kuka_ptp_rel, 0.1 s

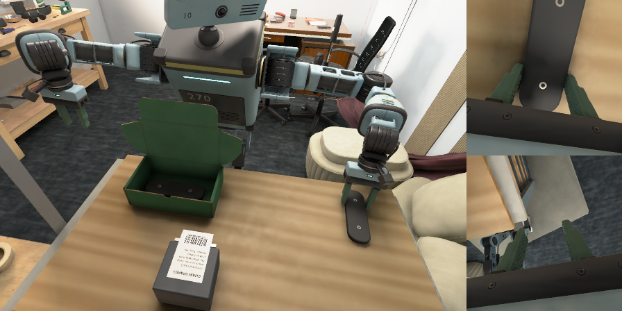R joints 141 70 -93 117 -77 103 -133, 420 -356 183, 0 -3 -100, 3 -100 3, 50. L joints 141 99 -115 111 83 -72 9, 415 541 36, 28 -1 -96, -8 -100 -1, 60. Torso joints 379. Base. Camera 954 248 627, -74 -13 -66, -20 98 3

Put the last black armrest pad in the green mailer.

L: PTP_REL {A1 0.12, A2 0.04, A3 0.45, A4 0.10, A5 0.16, A6 -0.54, A7 0.00}
L: GRIP(51.4)
